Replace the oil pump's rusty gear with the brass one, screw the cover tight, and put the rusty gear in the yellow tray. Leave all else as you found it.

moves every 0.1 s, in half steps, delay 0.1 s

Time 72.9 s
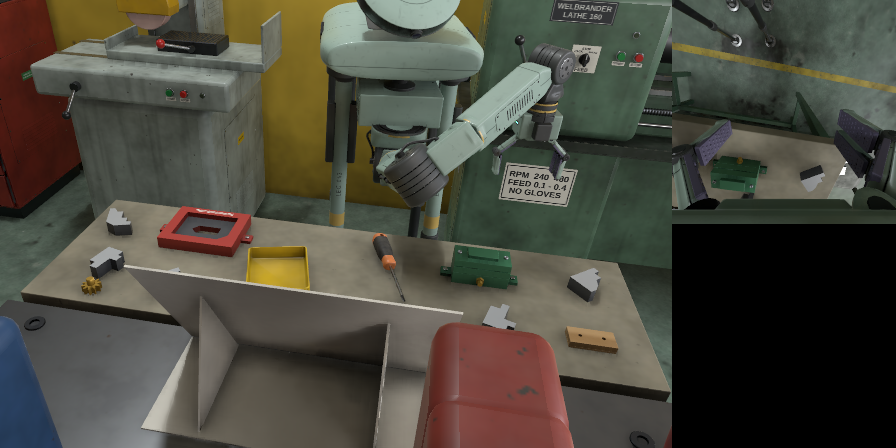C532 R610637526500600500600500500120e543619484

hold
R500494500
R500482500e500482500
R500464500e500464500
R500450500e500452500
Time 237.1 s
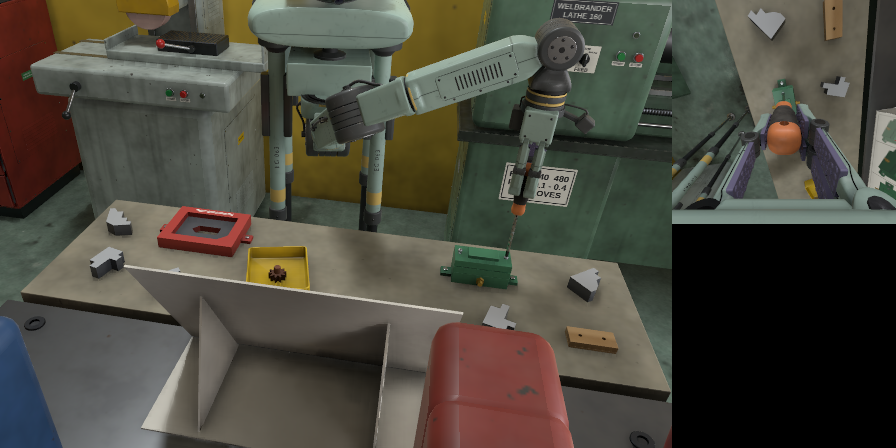C532 R590614472500600500464500407031e512594494

R502500499500380500500e502500501
R504500501500380500500e502500501
R504500501498378499500e502500501
R502500501500380500500e502500501
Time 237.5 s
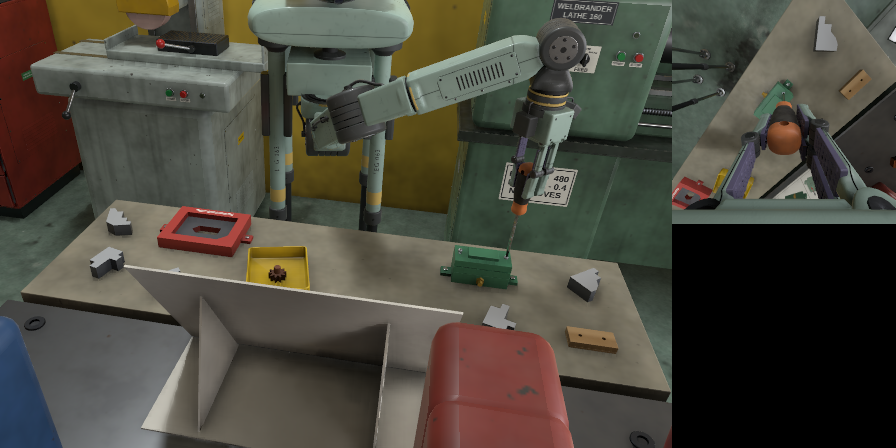C532 R590614472500600500558500419031e513594494

R502498501500378500500e502500501
R502500501500380500500e502500501
R502500501500380500500e500500500
R501500502500380500500e500500500
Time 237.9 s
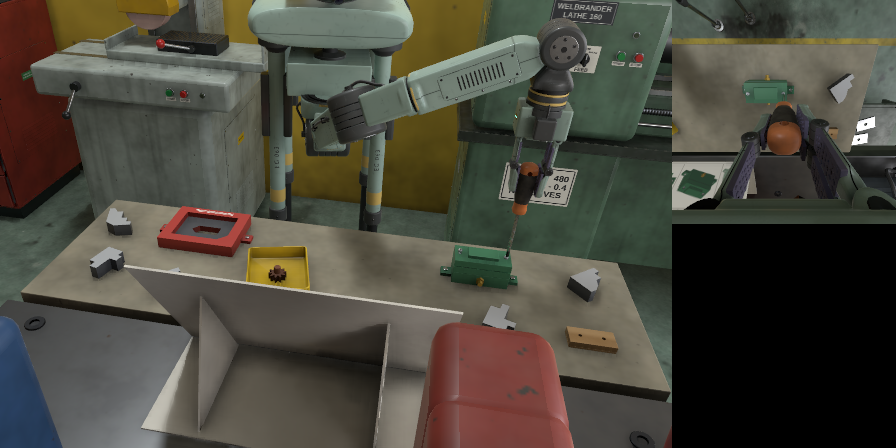C532 R591614472500600500600500493031e513594494

R501500502500378500500e500500500
R499500502500380500500e500500500
R499500502500388500500e498500499
R499506502500428500500
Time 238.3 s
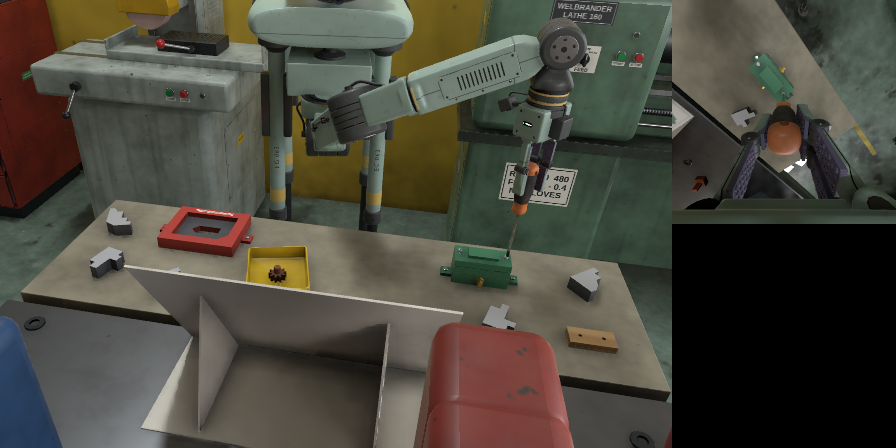C532 R591614472500600500570500572031e513594494

R499510502500480500500
R502508499500544500500
R501506496500594500500
R501506496500618500500
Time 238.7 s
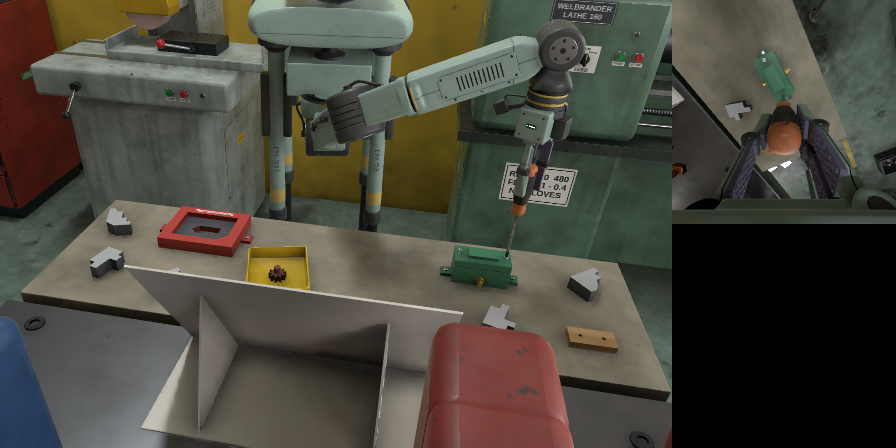C532 R591615472500600500571500571031e513594494

R501506496500620500500
R501506496500620500500
R499506498500622500500e488476513
R499506498498622499500e488488507
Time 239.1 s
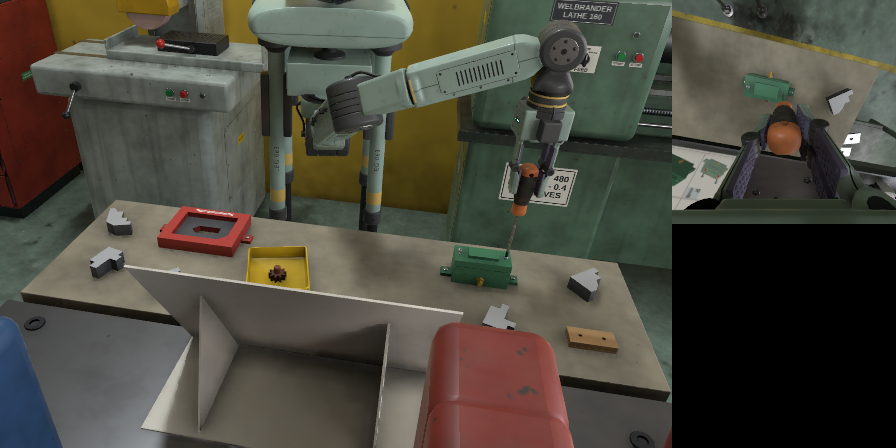C532 R591615472499600500600501492031e512590496

R499506498498622499500
R499506498500624500500e494502498
R497506497500624500500e495506497
R496506499498624499500
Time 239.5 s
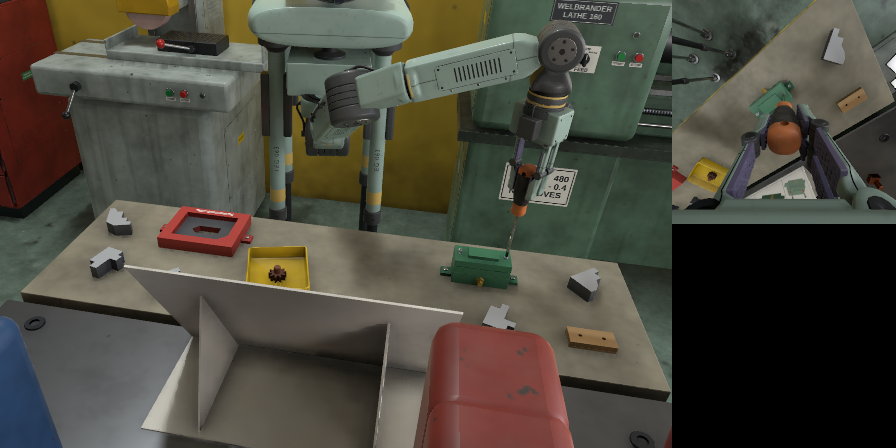C532 R590615472500600500567500426031e511588497

R498506499500624500500e495502497
R498506499499622502500
R500506500499624502500e497508495
R498506501500624500500
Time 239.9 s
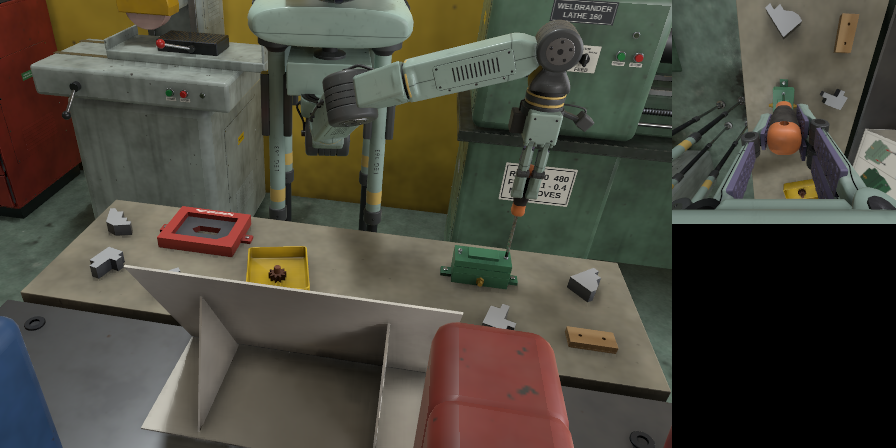C532 R590615472500600500475500403031e510587497

R499506502500622500500e497506497
R499506502500624500500
R501506502499622502500e501508496
R502506501500622500500
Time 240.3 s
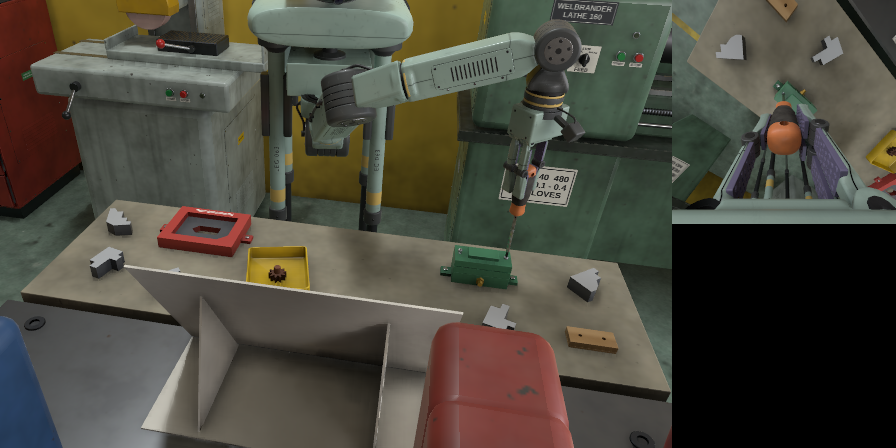C532 R590615472500600500409500458031e509587498

R502506501502624501500e501504498
R502506501502624501500e501504498
R502506501500616500500e501504498
R502506501500574500500
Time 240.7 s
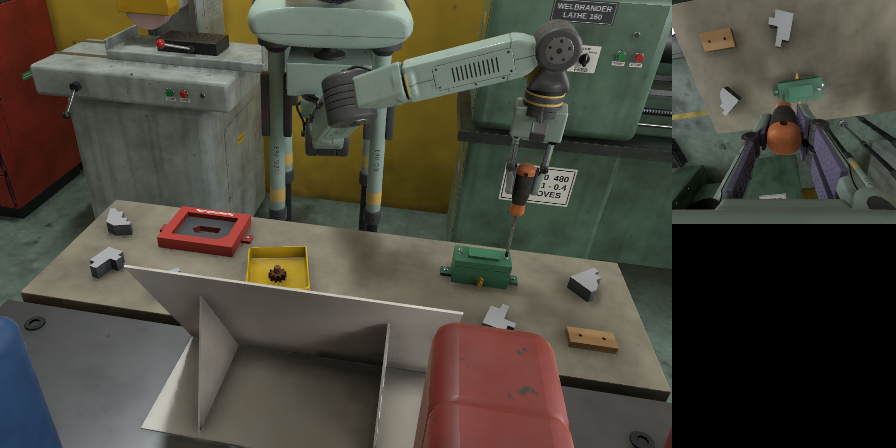C532 R590615473500600500409500542031e510588497

R501506498502530501500
hold
hold
R500498500500500500500
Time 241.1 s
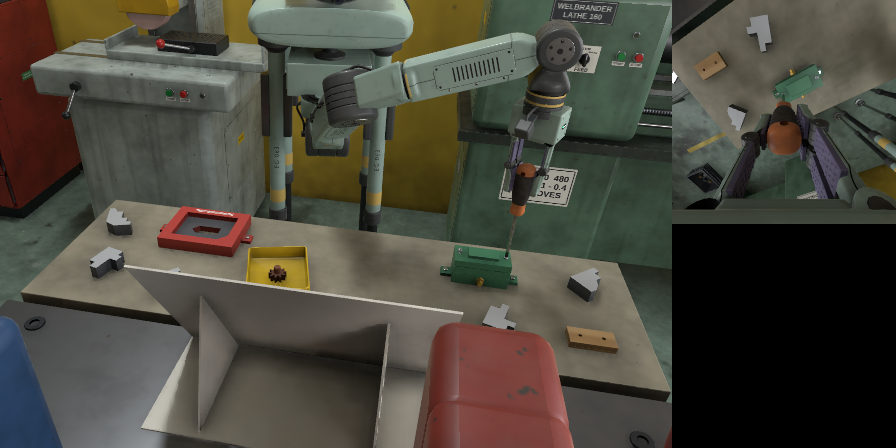C532 R590615473500600500421500561031e510588498

R500492500500492500500
R500492500500452500500
R498498501500408500500
R498502499500384500500
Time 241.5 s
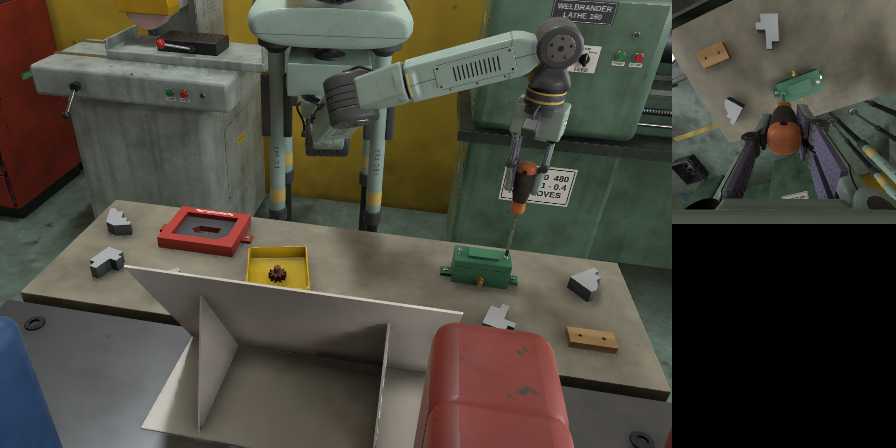C532 R590614473500600500409500541031e511588497

R499502498500382500500
R499500498500378500500
R499500498500378500500
R501500496500380500500e503512495
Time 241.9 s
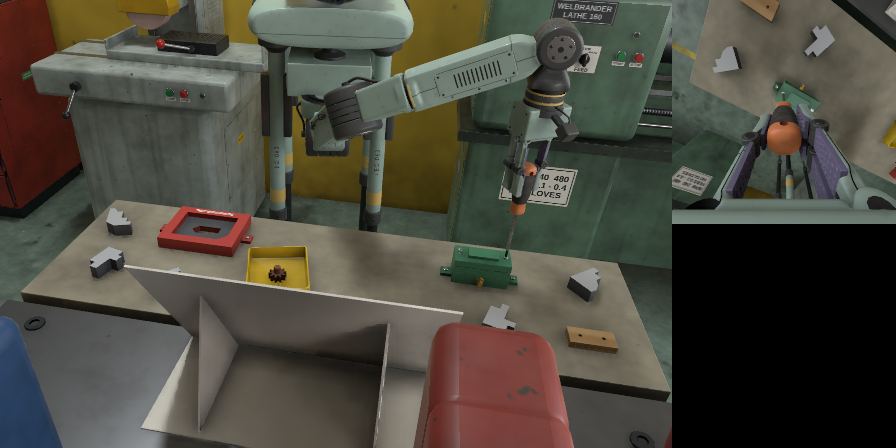C532 R589614472500600500410500457031e512593495

R501500496500378500500e502502499
R501500498500380500500
R501500498500380500500e502500501
R502500499500380500500e501496502
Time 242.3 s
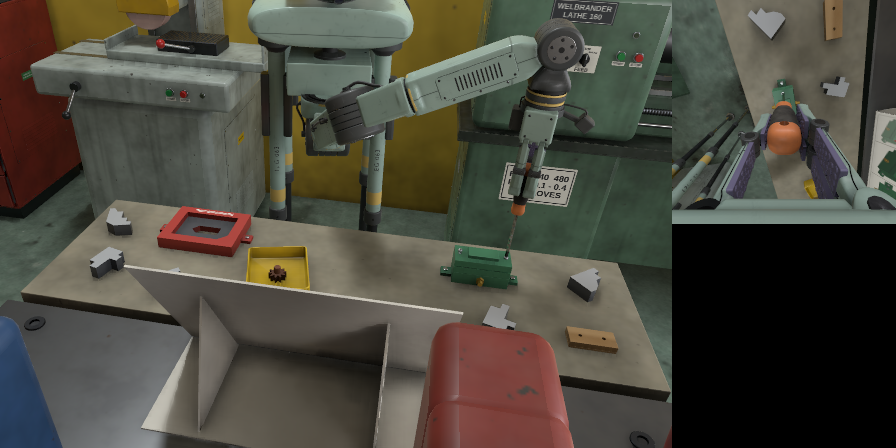C532 R590614472500600500475500403031e512594494

R502498499500380500500e501496502
R502500499500380500500e502500501
R502500499500378500500e502500501
R504500501500378500500e504500501
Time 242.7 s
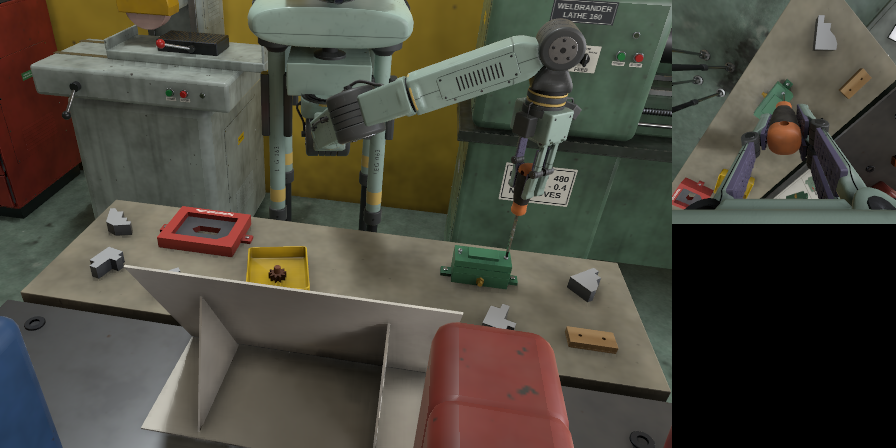C532 R590614471500600500558500419031e513594494

R503500503498380499500e502500501
R501500502500380500500e500500500
R502500501500378500500e500500500
R502500501500380500500e500500500
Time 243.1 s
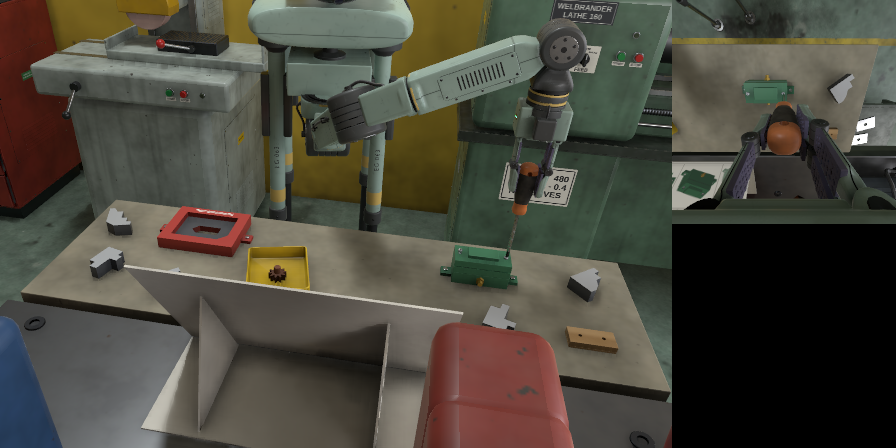C532 R591614472500600500600500493031e513594494

R501500502500378500500e500502500
R499500502500378500500e500500500
R499500504500386500500
R499506502500428500500e497504497
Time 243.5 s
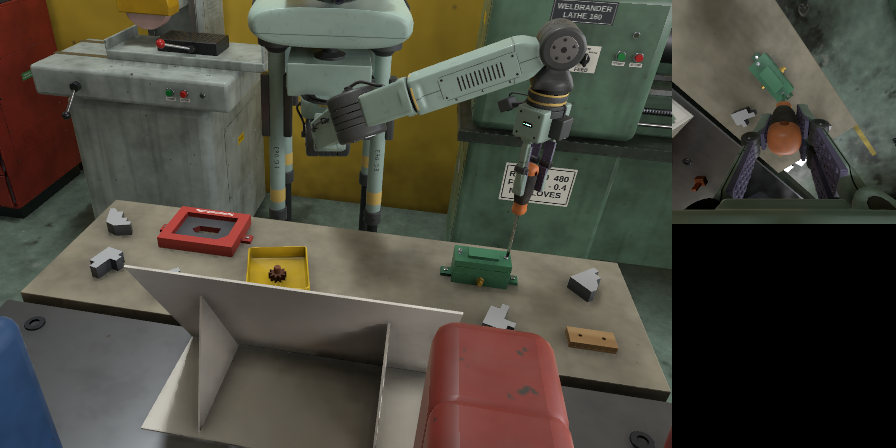C532 R591614472500600500570500572031e513594494

R500512500500480500500
R501510498500544500500
R501508496500592500500
R501508496500614500500
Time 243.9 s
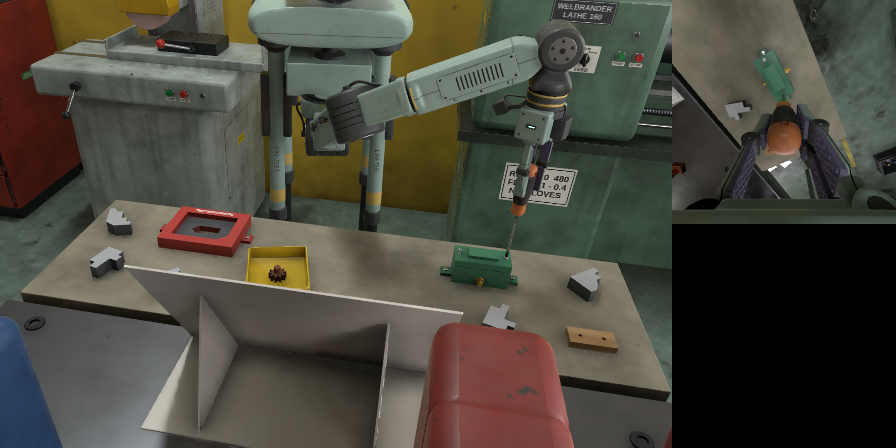C532 R591615472500600499570500571031e513594494

R501508496500616500500
R501508496500622500500
R499508496500620500500
R499508496500620500500
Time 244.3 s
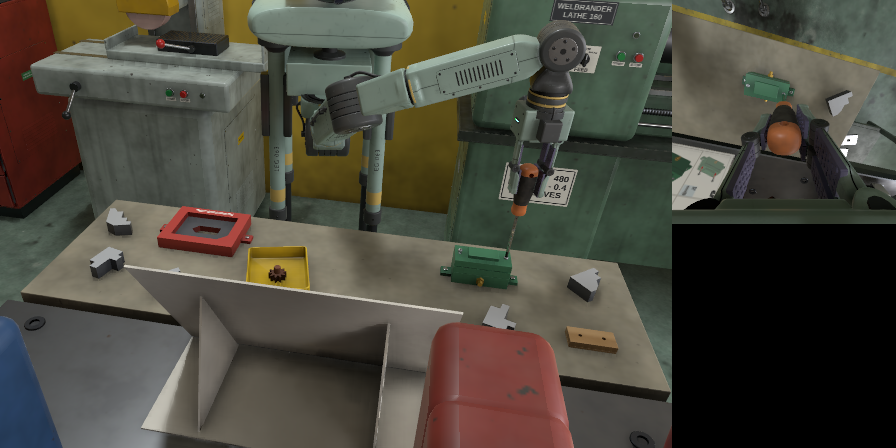C532 R591615472500600500600500507031e512590496

R499508498500620500500e491494504
R499508498500620500500e492498500
R499508498500622500500e493506496
R498508499500622500500e492500500
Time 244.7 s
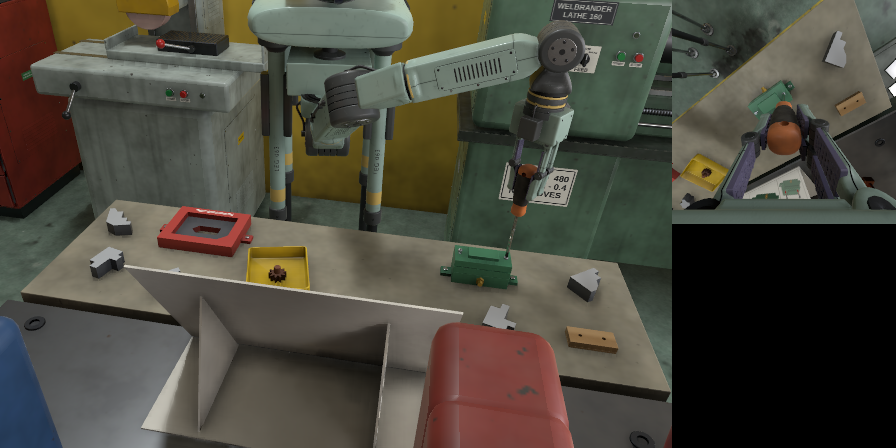C532 R590615472500600500563500422031e511588497

R498508499498620499500e493506496
R498508499500620500500e492502498
R498508499500618500500e495504497
R500508500500622500500e494502498
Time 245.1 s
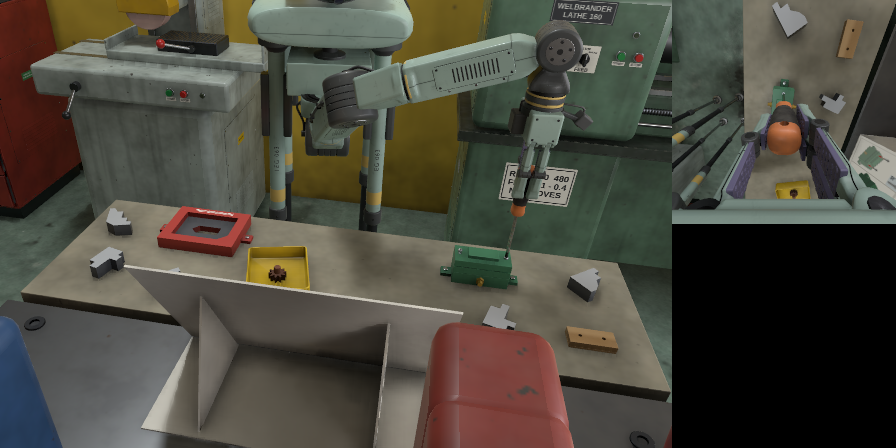C532 R590615472500600500482500402031e510588497

R500508500500620500500e496500499
R500508500500622500500e497504497
R500508500500618500500e497504497
R502508501500620500500e499506496
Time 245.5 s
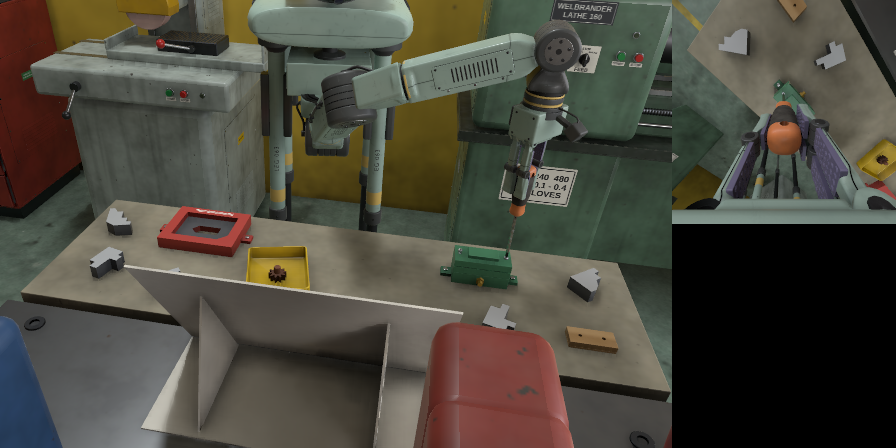C532 R589615472500600500414500448031e510588497

R502508501500622500500e498498501
R502508501500622500500e499504498
R502508501500616500500e498500499
R502508499502592501500e498498501
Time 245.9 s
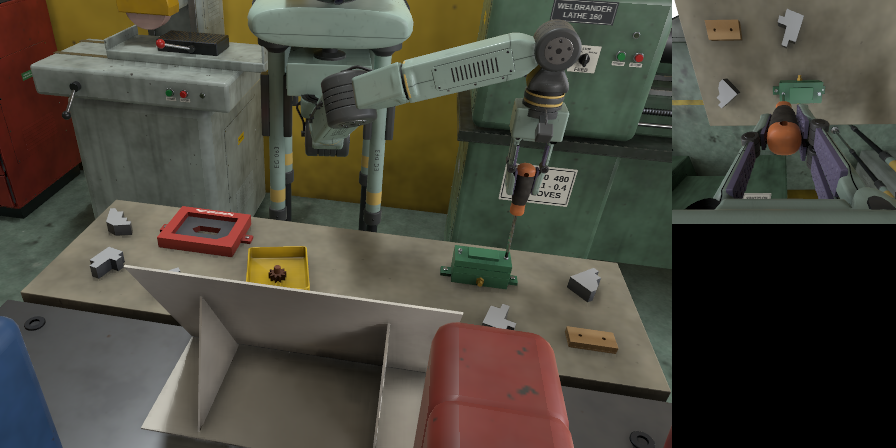C532 R590615473500600500404500529031e510588497

R501508498502562501500e499502498
R501508498502534501500e499508496
hold
hold
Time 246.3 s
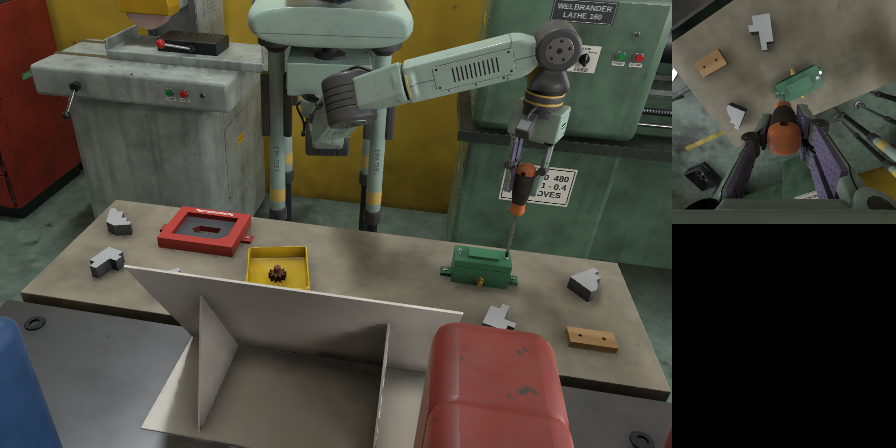C532 R590615473500600500420500559031e510588497

hold
R499492498
R499480498500504500500
R492470500500486500500
R482466504498462499500
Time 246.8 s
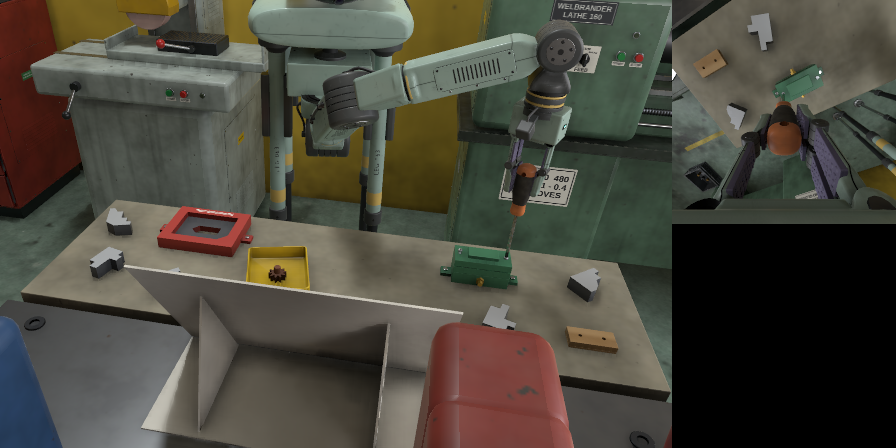C532 R590615472500600501420499560031e510588497

R473478507498428499500
R468500504499402502500
R467504502499392502500
R470500505500390500500
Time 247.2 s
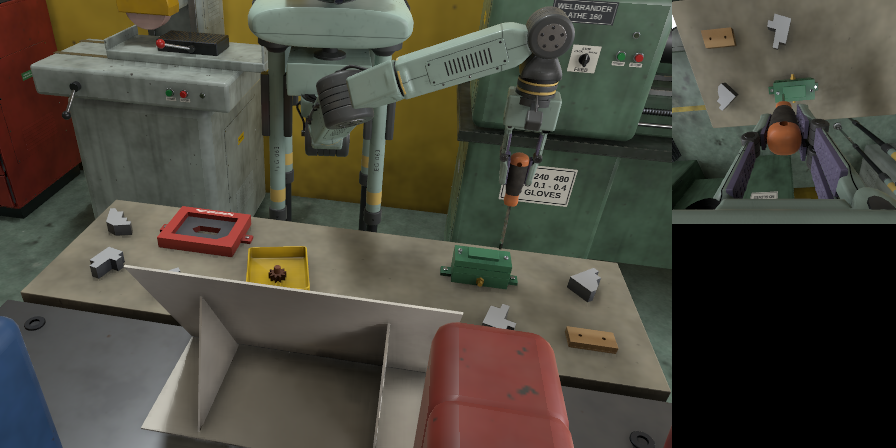C532 R585611473500600500401500516031e507589497

R476498504502388501500e479510492
R479500501502388501500e482500499
R482500499500388500500e481498501
R484500500500390500500e484500500
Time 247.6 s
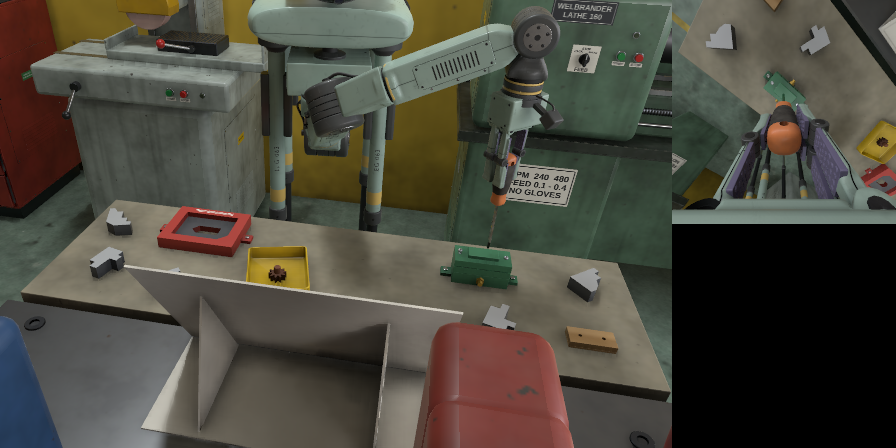C532 R580610474500600500420500440031e502591495

R484500500500386500500e485498500
R485500500500390500500e485500500
R485498500500390500500e485500500
R483498502500388500500e485500500
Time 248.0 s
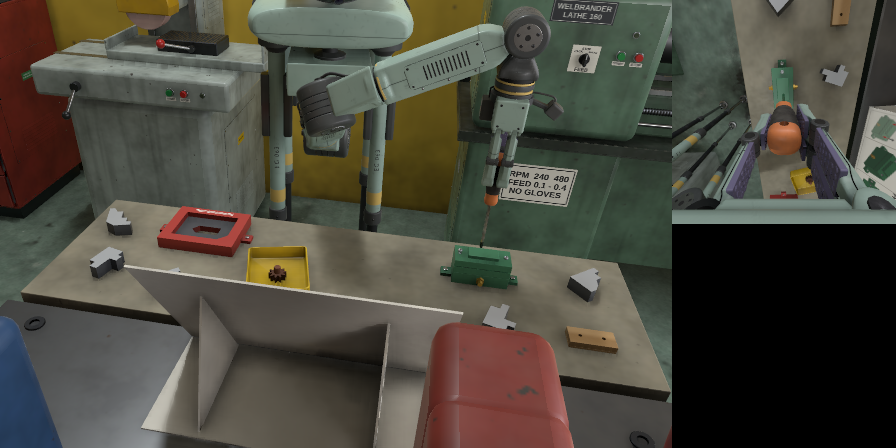C532 R576611474500600500488500401031e499591495

R485500502500388500500e485500500
R487500503500390500500e487500501
R487500503499388502500e487500501
R486500505499386502500e487500501
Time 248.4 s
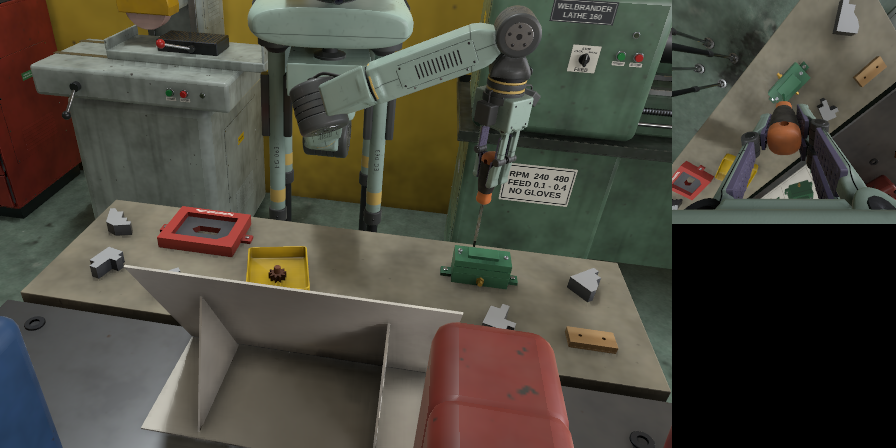C532 R573610474500600500563500422031e495591495

R486500505500386500500e485500500
R486500505502390501500e485502500
R488500505502388501500e487502501
R491500504500388500500e489500501
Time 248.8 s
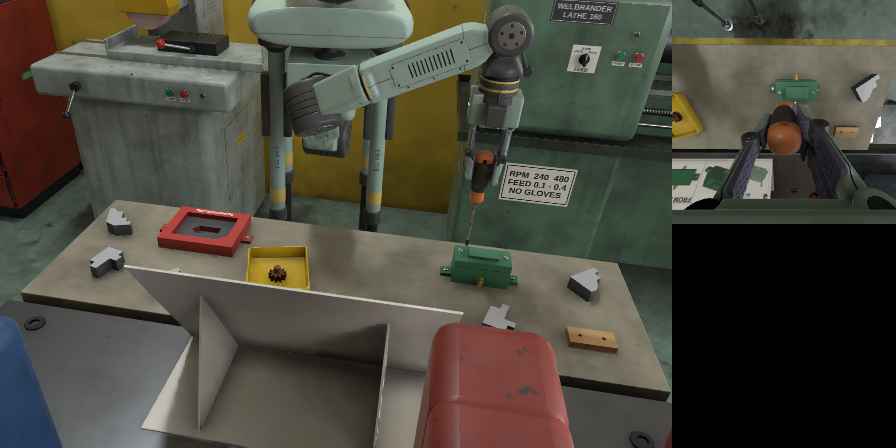C532 R570611475500600500600500493031e493591495

R495498505500388500500e494500500
R499498504500392500500e498500499
R501502502500404500500e501502498
R501506502500428500500e501504498
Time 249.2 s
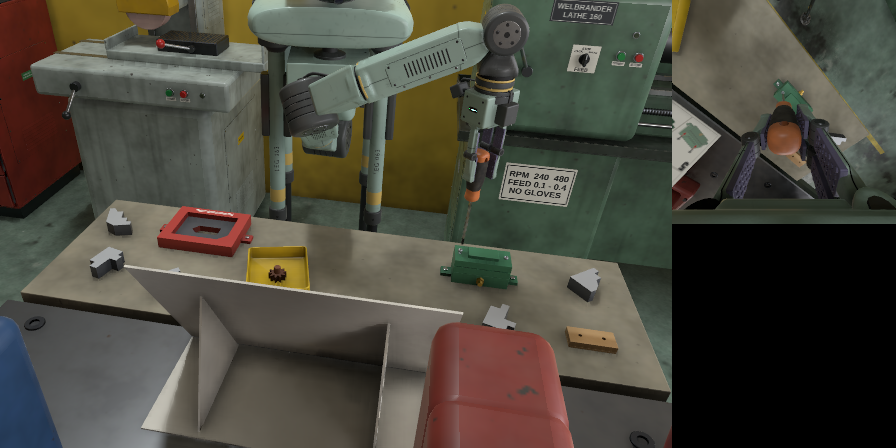C532 R569610476500600500574500567031e491591495

R499510502500458500500
R500514500500484500500
R500516500
R500514500
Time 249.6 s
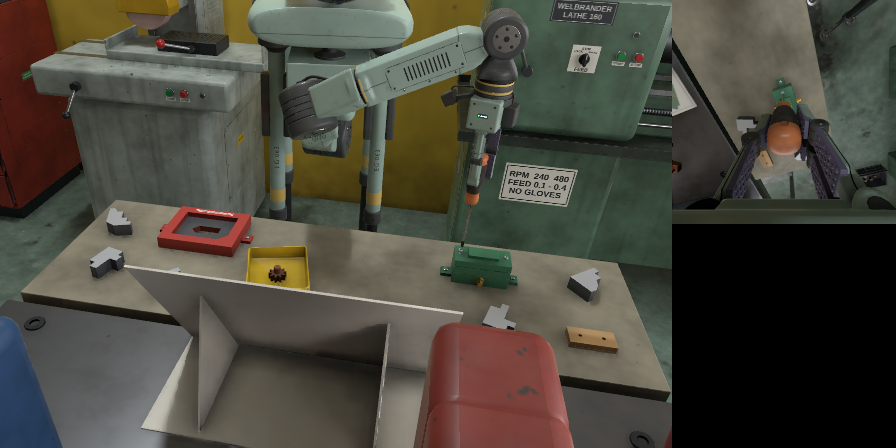C532 R569612476500600500547500588031e491593494

R500510500
hold
hold
R501500498
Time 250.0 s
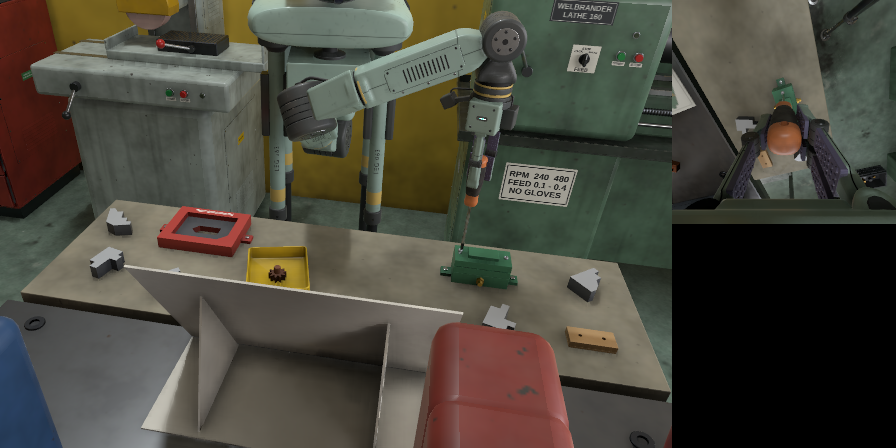C532 R569613477500600499546500589031e490593494

R500494500
R500492500
R498496501
hold
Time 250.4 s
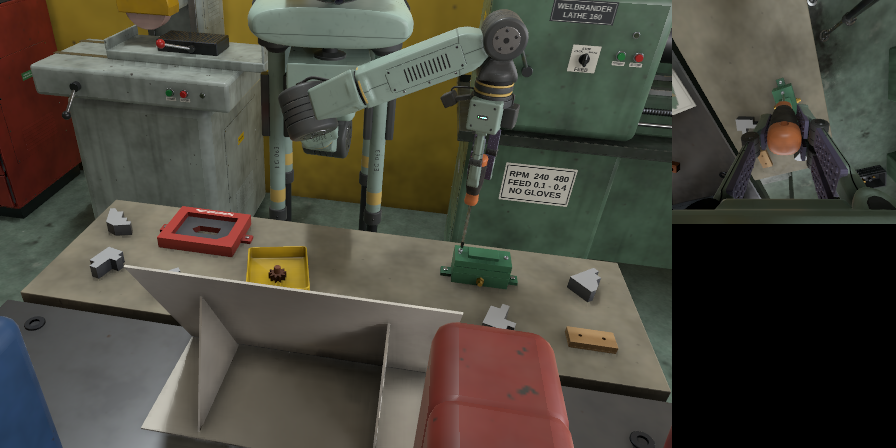C532 R569612477500600500547500588031e491593494

R500504500
R500508500
R500512500
hold
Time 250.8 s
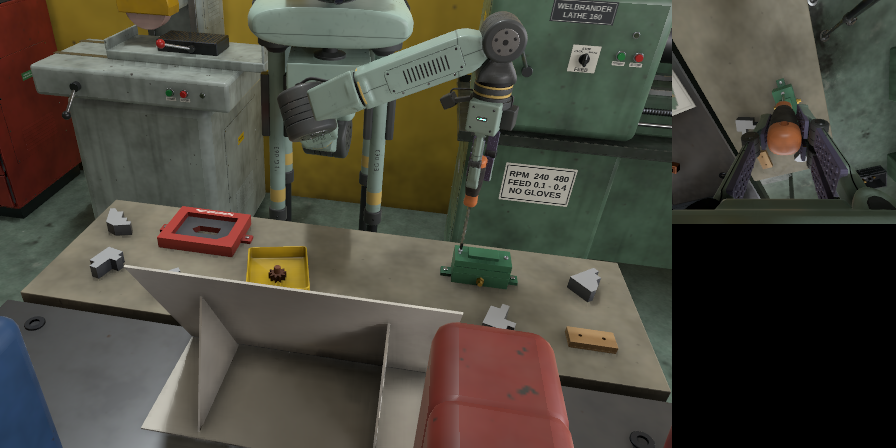C532 R569614477500600500547500588031e490593494

hold
R502504501
hold
R500504500501508498500
R501506498502548499500
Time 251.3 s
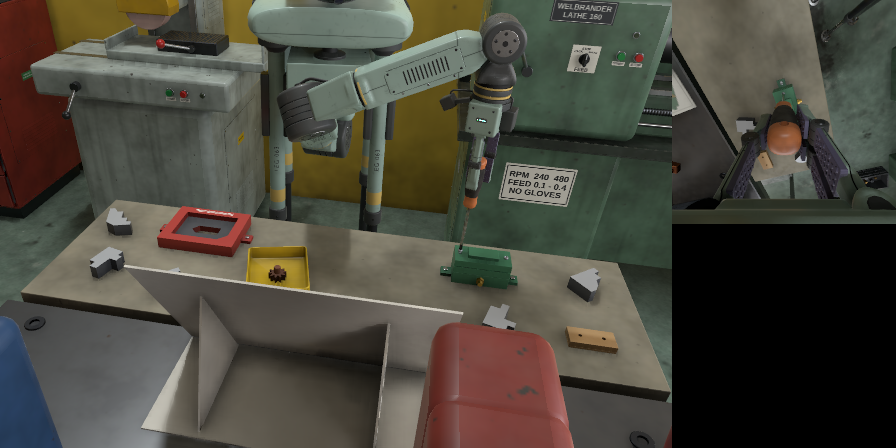C532 R569614477500600499547501588031e490593494

R501508496502592499500
R503508497500616500500e487462526
R501508496500622500500e492478514
R499508496501622498500e496500501
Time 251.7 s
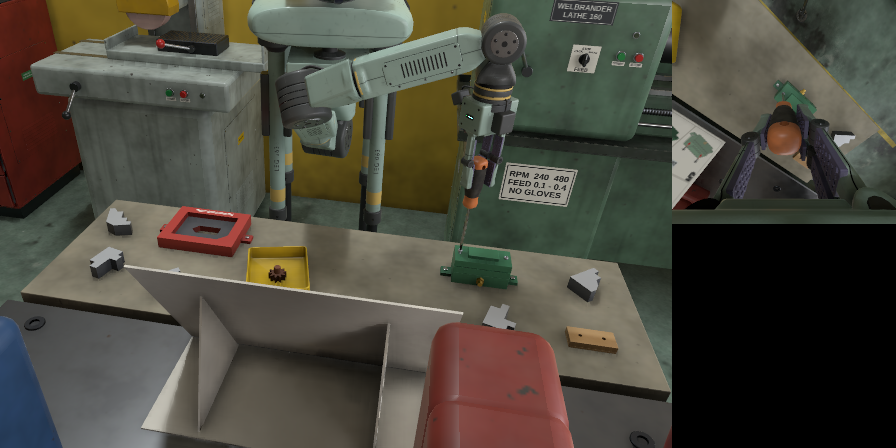C532 R569614476500600499591501542031e489589497

R497508495501624498500e494504498
R497508495501622498500e494506498
R497508497500622500500e493498502
R497508497500624500500e494502498
